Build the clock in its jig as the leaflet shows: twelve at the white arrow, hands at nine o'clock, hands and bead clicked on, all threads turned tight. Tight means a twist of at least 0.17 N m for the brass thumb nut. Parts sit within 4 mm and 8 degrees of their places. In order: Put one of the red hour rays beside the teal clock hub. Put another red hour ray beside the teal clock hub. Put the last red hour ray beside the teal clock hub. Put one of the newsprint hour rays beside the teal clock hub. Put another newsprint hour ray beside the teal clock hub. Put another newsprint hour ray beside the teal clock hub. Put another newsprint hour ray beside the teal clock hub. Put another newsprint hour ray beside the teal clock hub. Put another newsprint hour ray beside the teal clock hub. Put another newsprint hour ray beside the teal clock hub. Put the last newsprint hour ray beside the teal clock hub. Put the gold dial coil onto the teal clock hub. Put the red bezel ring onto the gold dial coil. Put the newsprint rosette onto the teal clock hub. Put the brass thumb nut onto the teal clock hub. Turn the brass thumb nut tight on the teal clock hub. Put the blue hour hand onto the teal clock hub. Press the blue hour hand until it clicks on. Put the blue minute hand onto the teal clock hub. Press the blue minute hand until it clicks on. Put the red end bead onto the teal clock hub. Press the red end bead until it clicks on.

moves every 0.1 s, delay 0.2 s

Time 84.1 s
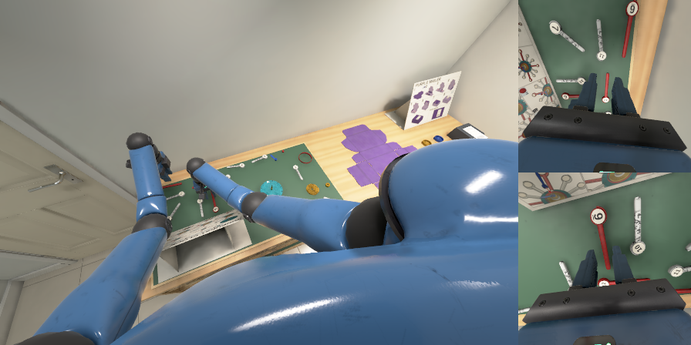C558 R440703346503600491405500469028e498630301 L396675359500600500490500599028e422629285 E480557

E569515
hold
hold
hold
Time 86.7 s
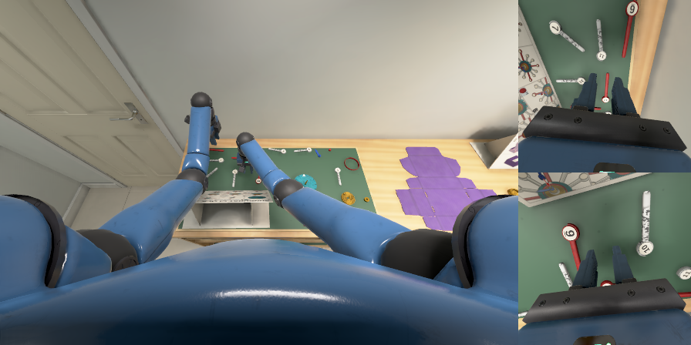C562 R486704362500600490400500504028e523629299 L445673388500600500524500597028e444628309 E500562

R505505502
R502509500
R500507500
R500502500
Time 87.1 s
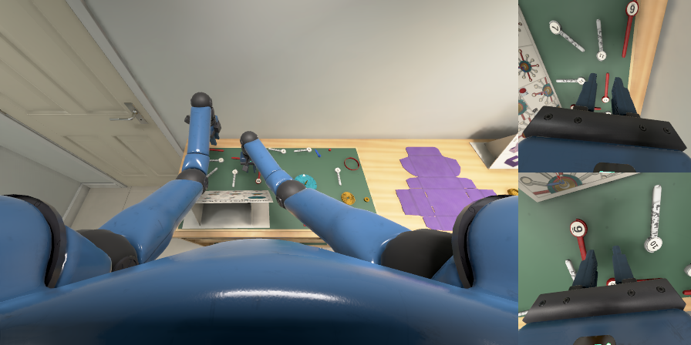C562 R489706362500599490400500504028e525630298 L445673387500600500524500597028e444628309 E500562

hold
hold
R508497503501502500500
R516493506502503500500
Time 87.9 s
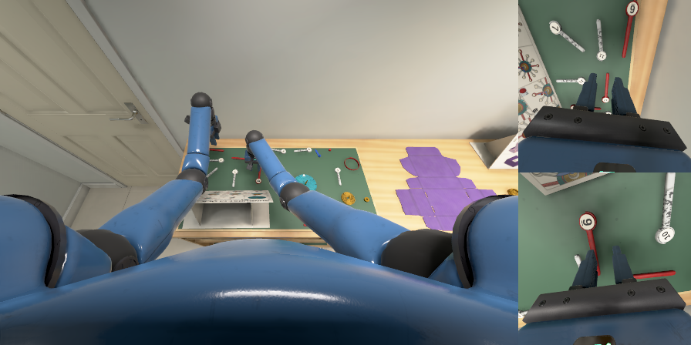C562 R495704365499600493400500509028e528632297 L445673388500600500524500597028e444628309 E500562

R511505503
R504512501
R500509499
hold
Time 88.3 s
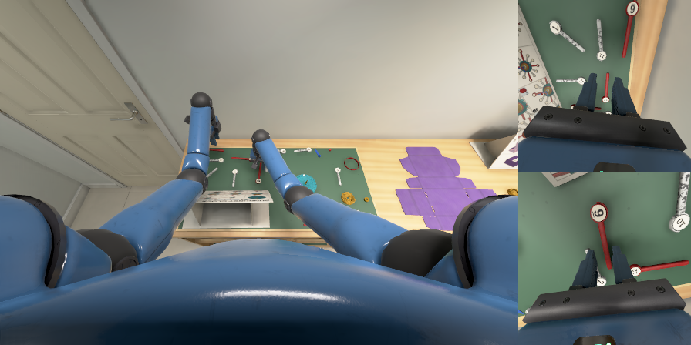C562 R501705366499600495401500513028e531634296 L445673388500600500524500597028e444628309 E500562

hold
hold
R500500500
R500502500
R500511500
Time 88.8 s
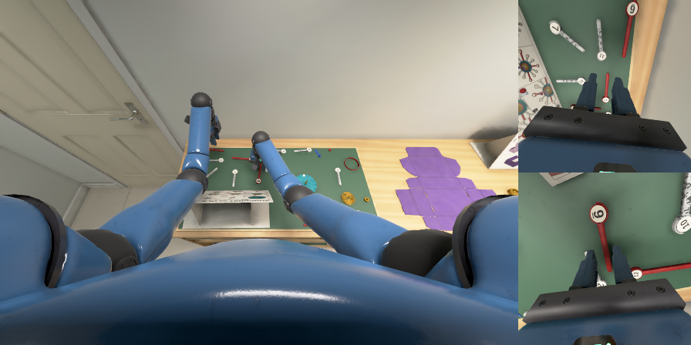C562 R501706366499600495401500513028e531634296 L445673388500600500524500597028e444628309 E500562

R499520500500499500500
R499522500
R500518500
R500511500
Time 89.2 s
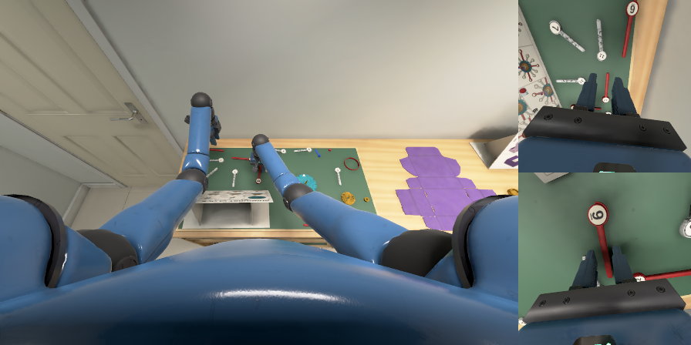C562 R501712366499600495401500512028e531633297 L445673388500600500524500597028e444628309 E500562

hold
hold
hold
R500504500499500500471
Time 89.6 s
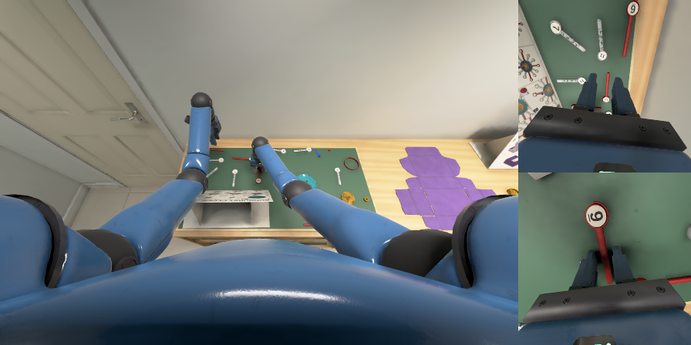C562 R500715367499600495401500512028e530631300 L445673388500600500524500597028e444628310 E500562

hold
hold
R501504499500500500500
hold
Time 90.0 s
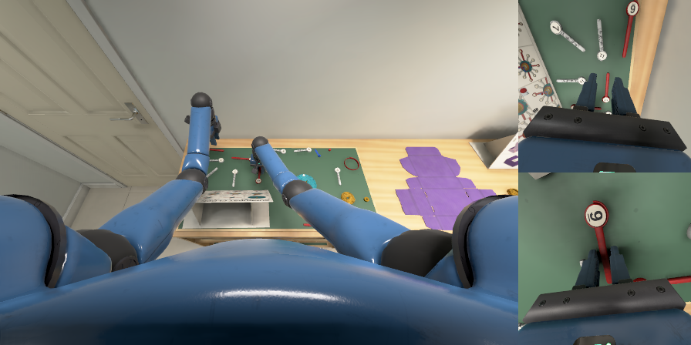C562 R500715367499600495401500512010e530631300 L445673388500600500524500597028e444628309 E500562

hold
R500502499
R500493499
R501482499500501500500
R505476496500508500500
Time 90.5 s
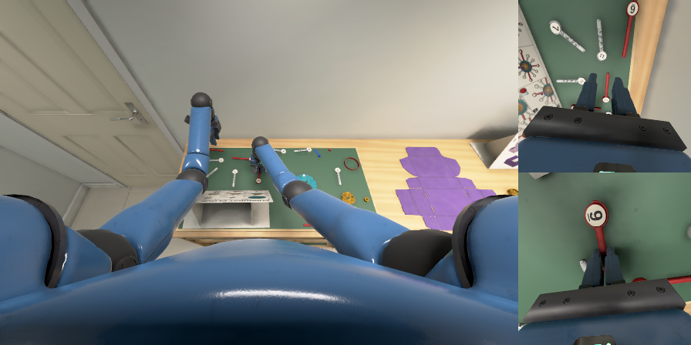C562 R501715366499600495401500512010e530631299 L445673388500600500524500597028e444628309 E500562

R510479490500517499500
R516488484500529499500
R521497480501538499500
R524498477501542499500
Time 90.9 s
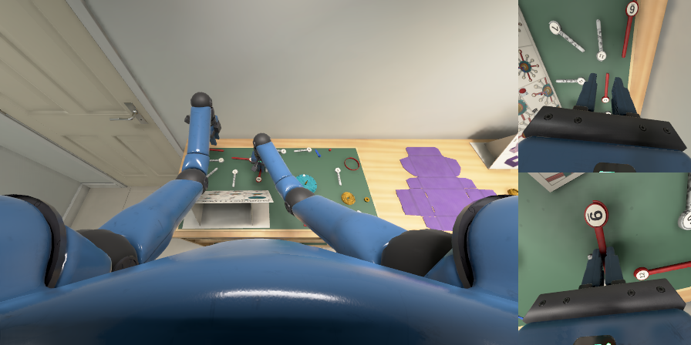C562 R503707364499600496403500524010e533636293 L445673388500600500524500597028e445628309 E500562

R525493476500544499500
R524492475500544500500
R523494475500543501500
R521495476500540501500
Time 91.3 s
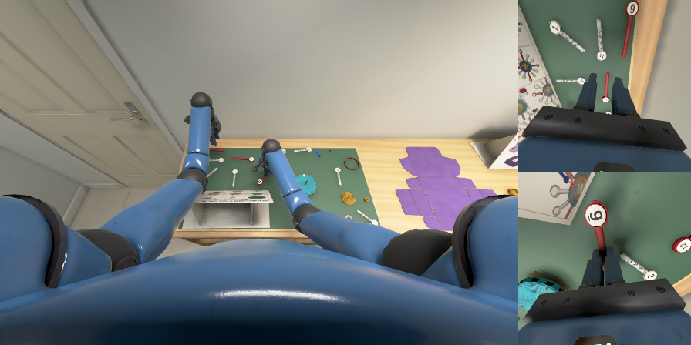C562 R514704353498600498442500581010e541646277 L445673388500600500524500597028e444628309 E500562

R519496479500535501500
R518506486500524501500
R518517493500512500500
R514520498500505500500
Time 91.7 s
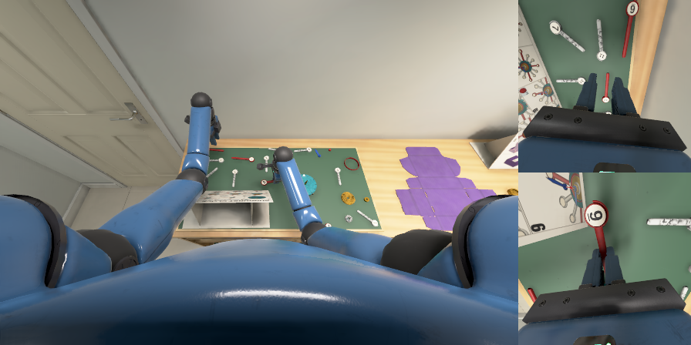C562 R522702344495600500490499599010e546649267 L445673388500600500524500597028e444628309 E500562

R510516500
R505508500
R502502500
hold
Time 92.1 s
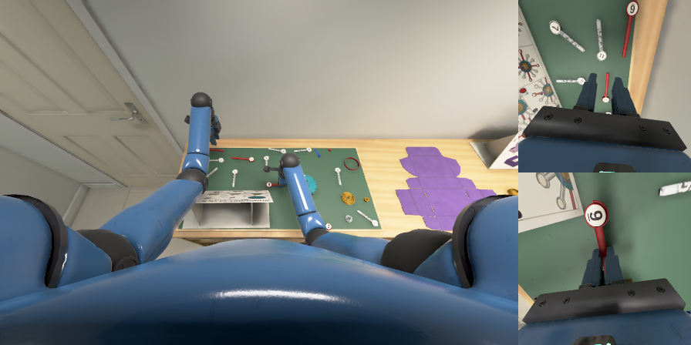C562 R528710342495600500502500600010e548650264 L445673388500600500524500597028e444628309 E500562

hold
R506500500
R512500500
R515500500
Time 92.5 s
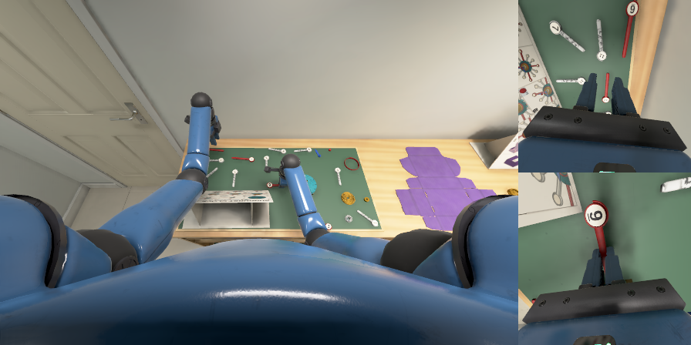C562 R528710342495600501502499600010e548650264 L445673388500600500524500597028e445628309 E500562

R519500500
R522501499
R521502499
R516502499
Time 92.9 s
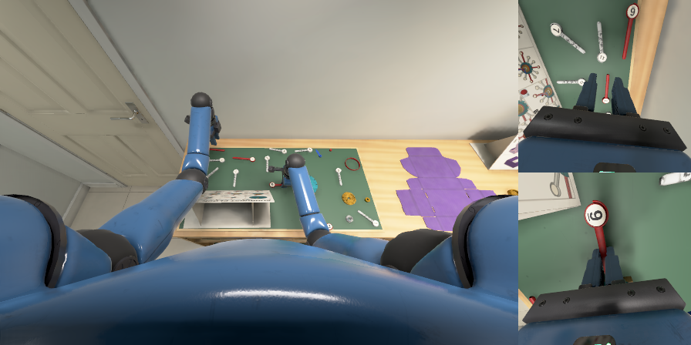C562 R534710343493600501501499600010e551650263 L446673388501600500524500597028e446628309 E500562

hold
hold
hold
R500501499
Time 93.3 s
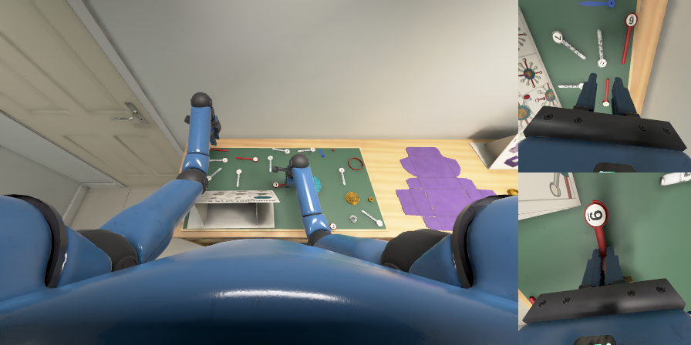C562 R536710342493600501501499600010e550650262 L445673388500600500524500597028e445628309 E500562

R494501500499500498500
R494500500
R497500500
hold
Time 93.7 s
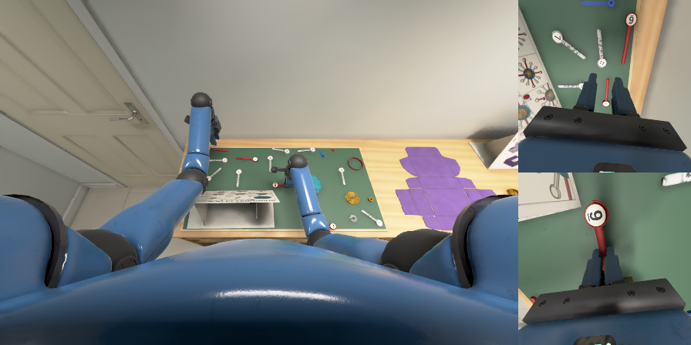C562 R535710342495600500501500600010e550650263 L445673388500600500524500597028e445628309 E500562

hold
hold
hold
R504499500
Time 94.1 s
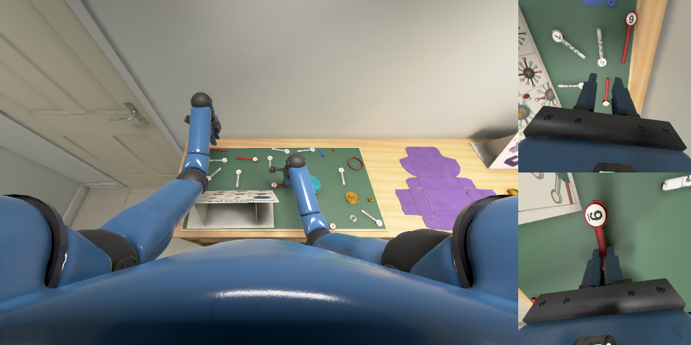C562 R534710342495600500501500600010e549650263 L445673388500600500524500597028e445628309 E500562

R507498499
R507498499
R506499500
R506500500
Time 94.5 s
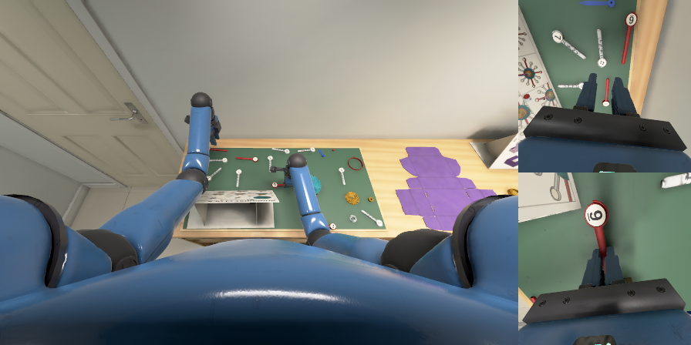C562 R535710342495600500501500600010e549650263 L445673388500600500524500597028e444628309 E500562

hold
hold
hold
R507501499
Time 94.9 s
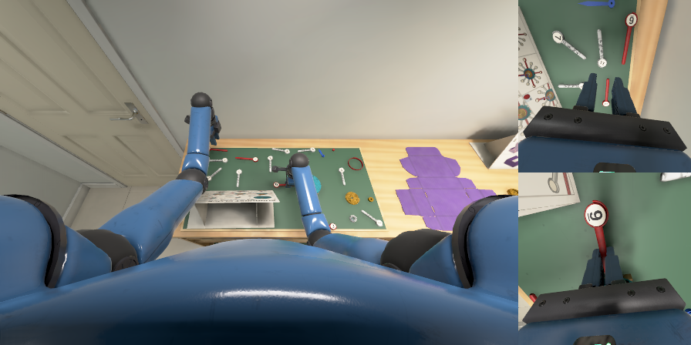C562 R537709343495600500501500600010e550650263 L445673388500600500524500597028e445628309 E500562

R513501499
R514501500
R512501500
R508501500
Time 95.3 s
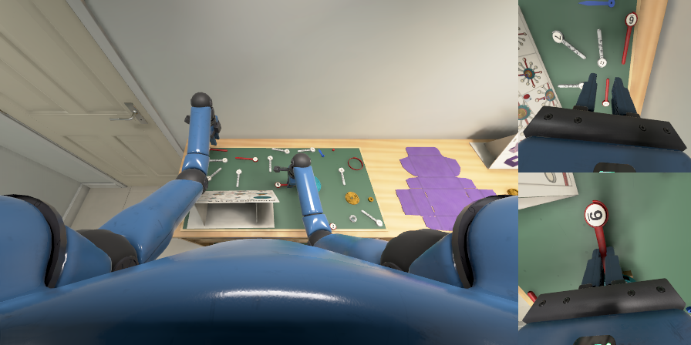C562 R540709342495600500501500600010e551650263 L445673388500600500524500597028e445628309 E500562

hold
hold
R501501500500500500518
hold
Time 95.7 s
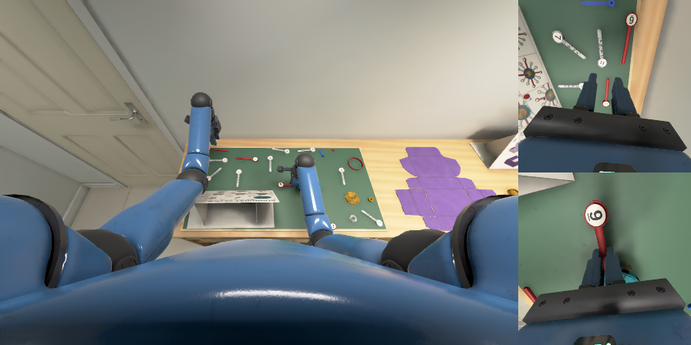C562 R543709342495600500501500600010e551651263 L445673388500600500524500597028e445628309 E500562

hold
hold
hold
hold
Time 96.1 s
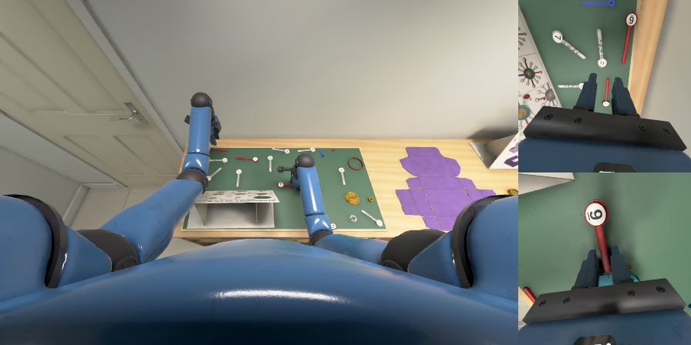C562 R543710342495600500501500600028e551651262 L445673388500600500524500597028e444628309 E500562

R500493500 L498496505499499498500
R500482500 L495490514498497495500
R496468499502499500500 L492483524498495490500
R490455498505497499500 L489478532497493484500
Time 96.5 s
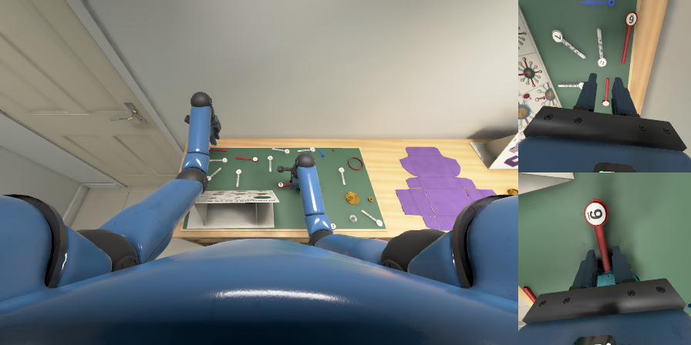C562 R543709342495600500501500600028e551651262 L445673389501600499524501597028e444627310 E500562

R485446497508495499500 L489477530498493483500
R481442497511494500500 L492480521499495486500
R478442497514494501500 L496488510500497491500
R478441498518493503500 L499494503
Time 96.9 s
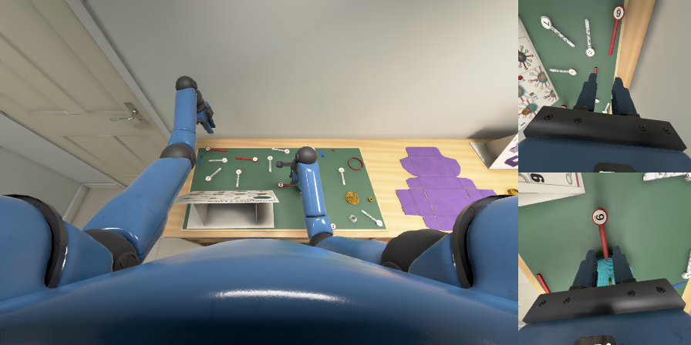C562 R540690342496600508497492600028e550651260 L441664400521598496515501599028e436610323 E500562

R480441499518493503500
R482442502516494503500
R484449503514496503500
R487460499510496502500
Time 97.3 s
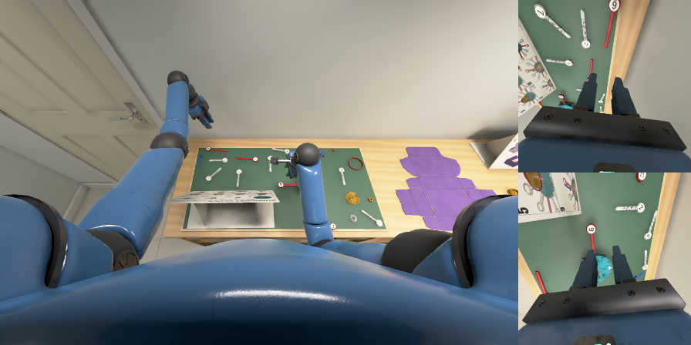C562 R531664341492595531488468594028e550651257 L440661404529596496512500599028e434604327 E500562

R491477494505497501500
R496497489499498500500
R499510488497499499500
R501514493
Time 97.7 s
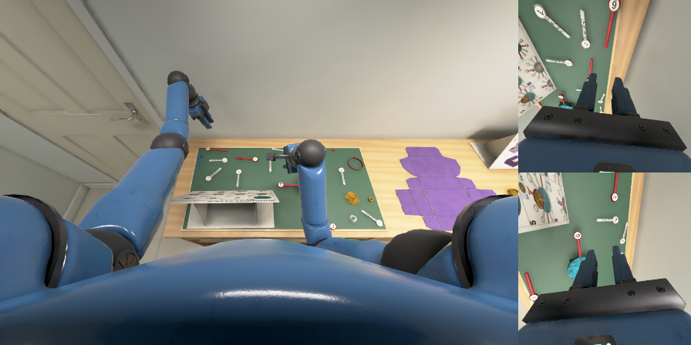C562 R525647340487589544483454587028e548651258 L440661403529596496512500599028e434605326 E500562

R501512498
R500506500
hold
hold
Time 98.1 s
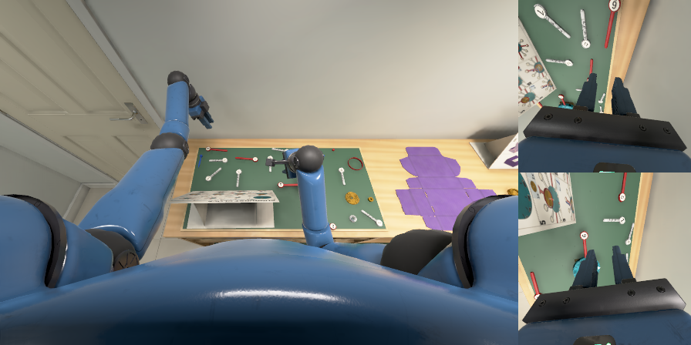C562 R525652337488590542482456588028e549652255 L440661403529596496512500599028e433605326 E500562

hold
R500501499 L500501500
R501505499e500506501 L500505500e500505500
R501512499e500513501 L500511500e500513500
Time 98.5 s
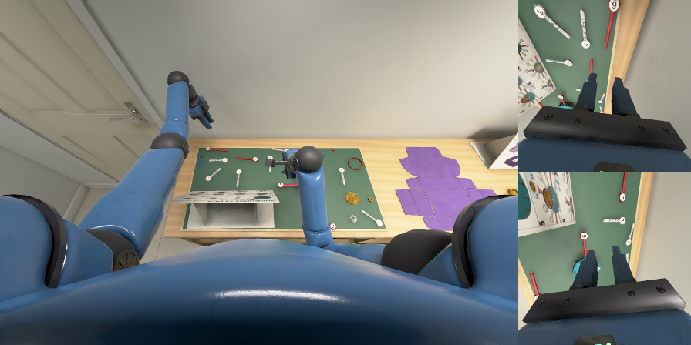C562 R525652337488590542482456588028e549652254 L440661403529596496512500599028e434605326 E500562

R500518500e500519502 L500518500e500519500
R499523501e500521500 L500523500e500521500
R500527500e501521497 L500527500e500521500
R500525499e501521497 L500525500e500521500
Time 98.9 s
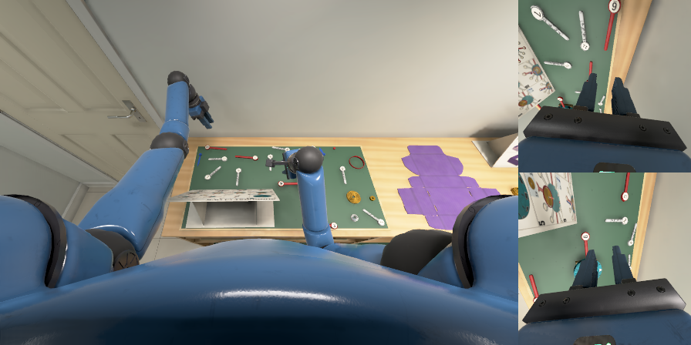C562 R525653337487590542482456588028e549652254 L440661404529596496512500599028e433604327 E500562

R500521500e500521500 L500521500e500521500
R500519500e500521502 L500519500e500521500
R500520500e500521501 L500520500e500521500
R500520500e500521501 L500520500e500521500
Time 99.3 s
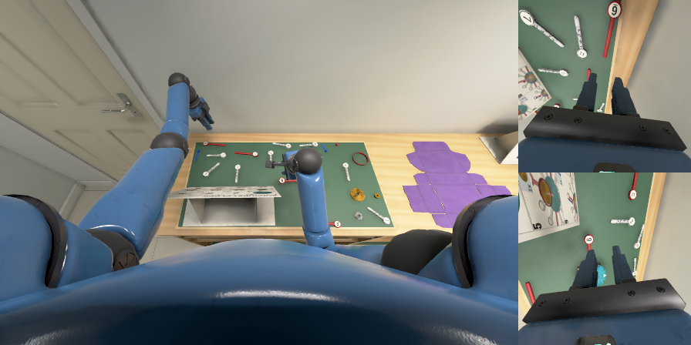C562 R525654337488590542482456588028e550653253 L440663404529596496513500599028e433605326 E500562

R500522500e500521500 L500522500e500521500
R500521500e500521501 L500521500e500522500
R500520499e500521501 L500520499e500522499
R500520499e500520501 L500520499e500521500
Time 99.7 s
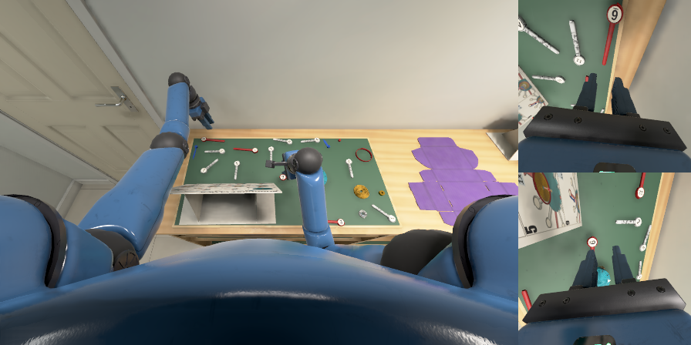C562 R525654337488590542482456588028e550652253 L440663404529596496512500599028e434604326 E500562

R500520500e500520501 L500520500e500520500
R500520500e500520502 L500519500e500521500
R500516500e499520504 L500516500e500521500
R500511500e498517505 L500511500e500518500
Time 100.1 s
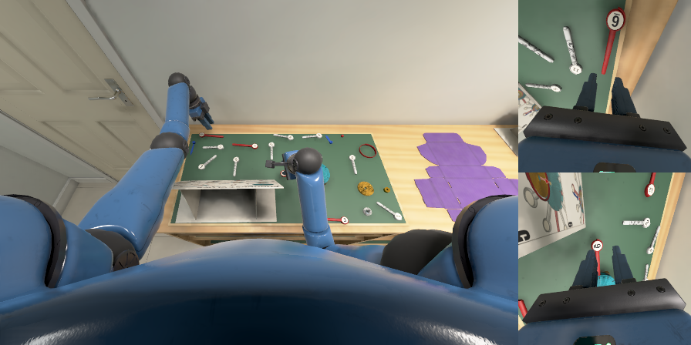C562 R525654337488590542482456588028e550652253 L440663404529596496512500599028e433604326 E500562

L500505500
hold
hold
L500500499
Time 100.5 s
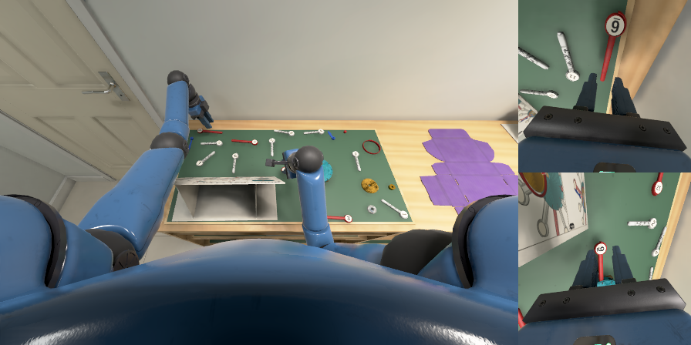C562 R525652337487590542482456588028e549651255 L440661404529596496512500599028e433604326 E500562

hold
L500501500
L500508500
L501515500
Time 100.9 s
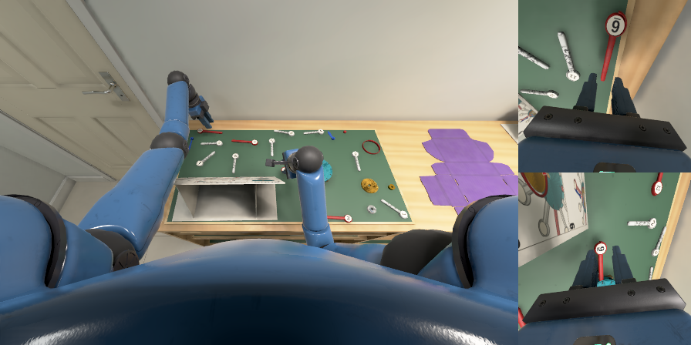C562 R525652338488590542482456588028e549652255 L440661404529596496512500599028e433604326 E500562

L501521500
L500524500
L500521500
L500515501
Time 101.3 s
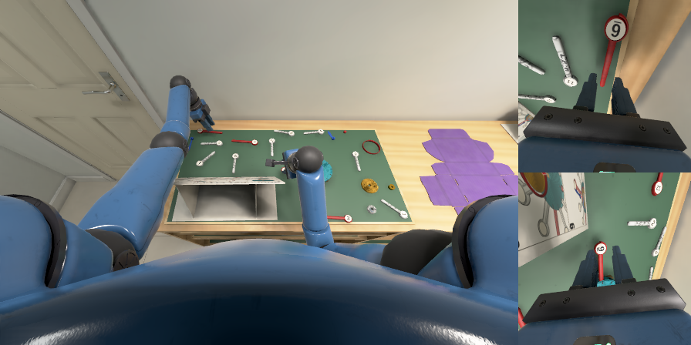C562 R525652338488590542482456588028e549652255 L440669404529596496512500599028e433603327 E500562

L500508500
hold
hold
hold
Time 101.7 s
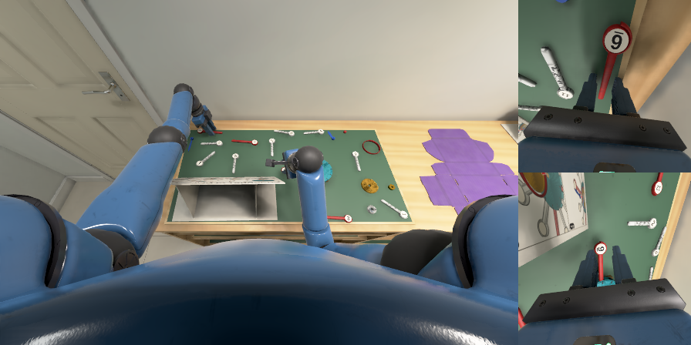C562 R525652337488590542482456588028e549652254 L440674404529596496512500599028e433600328 E500562

L500500500500500500472
hold
hold
hold
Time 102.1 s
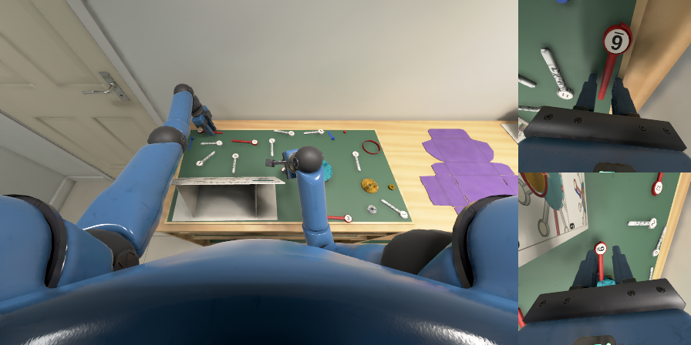C562 R525652337488590542482456588028e549652255 L440674404529596496512500599027e433600328 E500562

hold
hold
R501500500499500500500 L500498500
R509500501498502500500 L500490500
R518499503498505499500 L500481500
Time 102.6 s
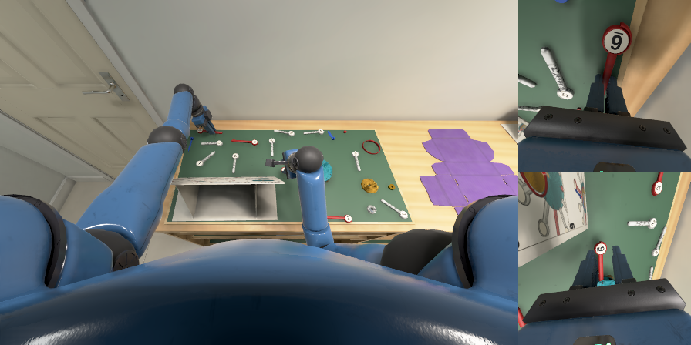C562 R525652337488590542482457588028e549652255 L440674404529596496512500599010e433600328 E500562

R527498505501508499500 L500482499
R533497508503510500500 L500488499
R536489511505511501500 L500493499
R537481514506512501500
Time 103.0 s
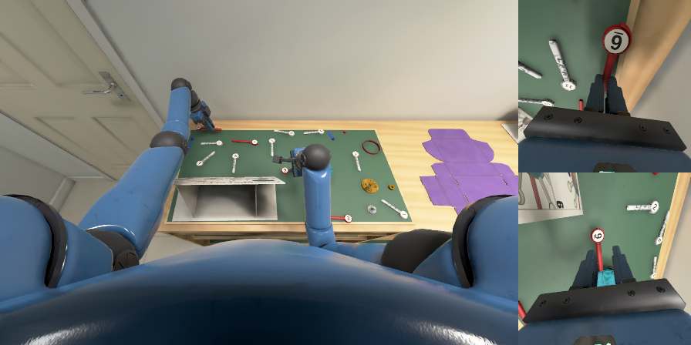C562 R534652339492590542490457590028e550652255 L440668404529596496512500599010e434603327 E500562

R534483511503511500500
R528491504500509500500
R518504496497506500500
R509514491494503499500
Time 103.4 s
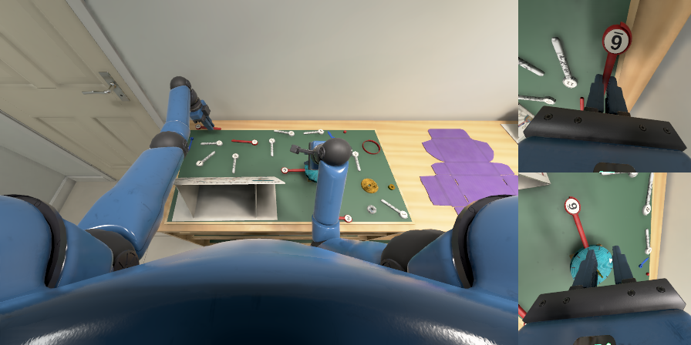C562 R551645344499588548507452588028e552651259 L440667404529596496512500599010e433604327 E500562

R504517492
R501514497
R500509499
hold
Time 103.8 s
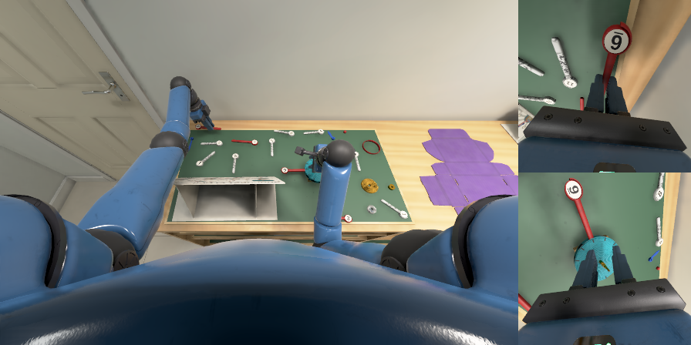C562 R553652341500590543509457590028e552652256 L440667404529596496512500599010e433604327 E500562

hold
hold
R500498500 L500498500
R500493500e500494501 L500494500e500492501
R500486500e500486500 L500486500e500485501
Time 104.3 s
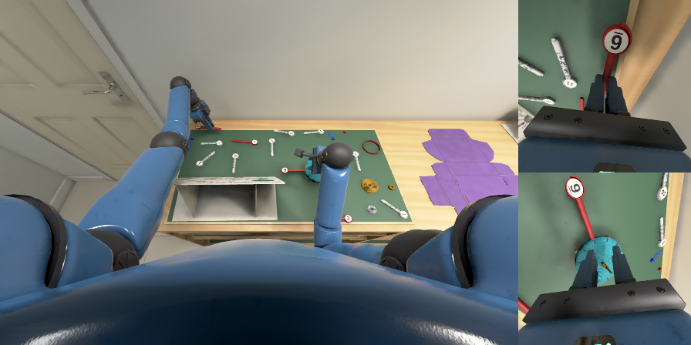C562 R553653341500590543509457590028e552652255 L440667404529596496512500599010e433604327 E500562

R500480500e500480501 L500479499e500481500
R500475499e500479503 L500475499e500480499
R500474499e500479505 L501474499e500480500
R500478500e500480503 L501477500e500480500
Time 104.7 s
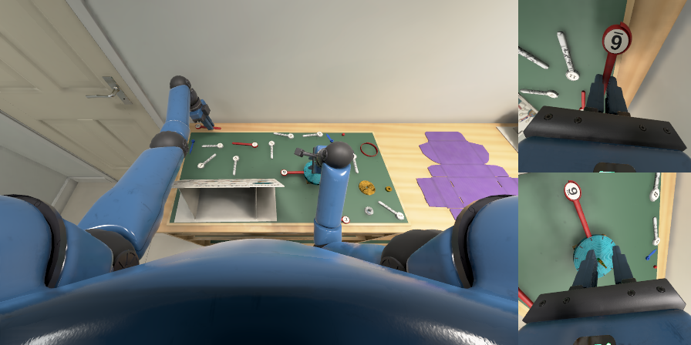C562 R553652341500590543509457590028e552653255 L440666404529596496513500599010e433605327 E500562

R500482500e500480500 L500482500e500480500
R500481500e500480500 L500481500e500480500
R500480500e500480500 L500480500e500480500
R500480500e500480500 L500480499e500479500
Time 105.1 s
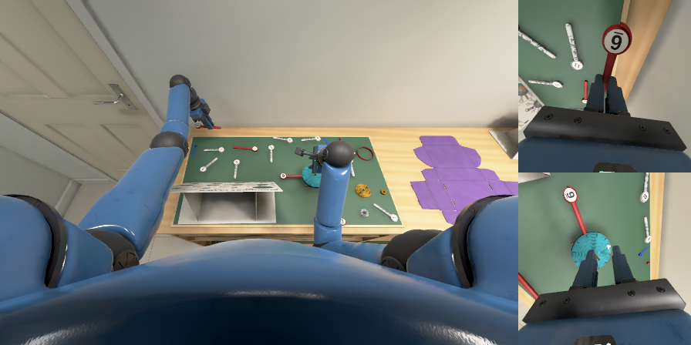C562 R553651341500590543509457590028e552653256 L440665404529596496513500599010e434605327 E500562

R500480499e500479500 L500480499e500479500
R500479499e500479500 L500479500e500479500
R500482500e500480498 L500482500e500479500
R500488500e500482495 L500488500e500480501
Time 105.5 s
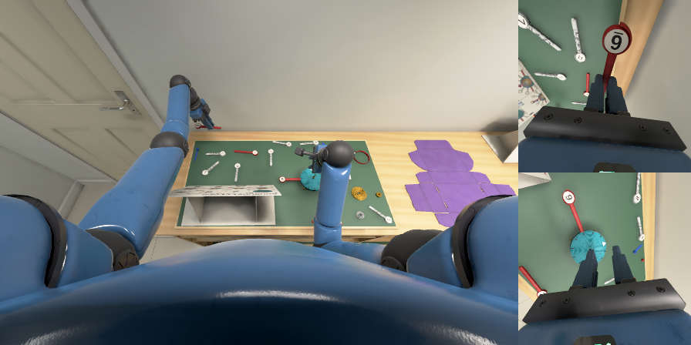C562 R553651341500590543509457590028e552653256 L440665404529596496513500599010e434605327 E500562

hold
hold
hold
hold
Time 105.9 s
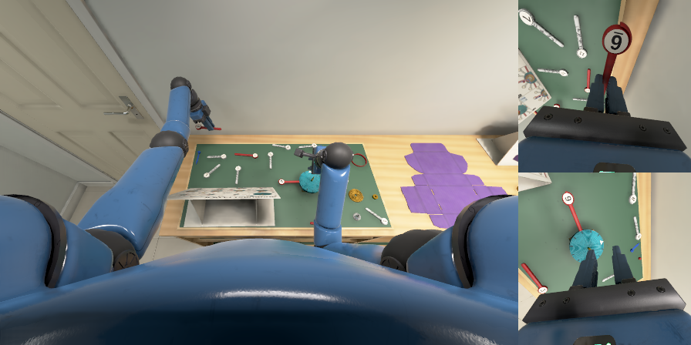C562 R553653341500590543509457590028e552652255 L440667404529596496512500599010e433603327 E500562

hold
B500499500
B500494500
B500485500
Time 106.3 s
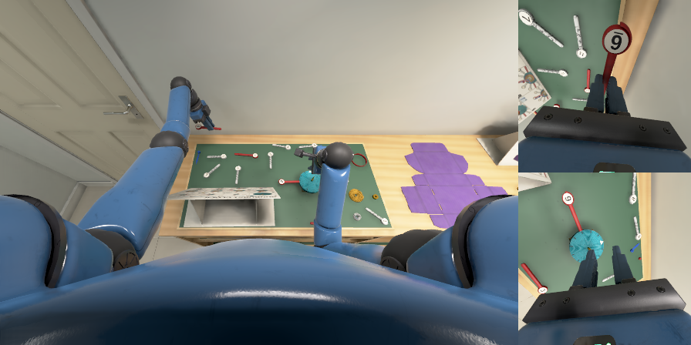C562 R553653341500590543509457590028e552652255 L440667404529596496512500599010e434603327 E500562

B500474500
B500465499
B499457499
B499450499
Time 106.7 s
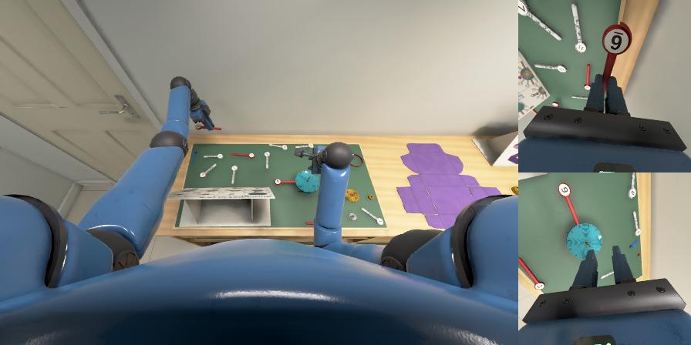C562 R554652341501590543508457590028e552652255 L441667404530595496512500599010e434603327 E500562

B499445500
B500443500
B500442500
B500442500
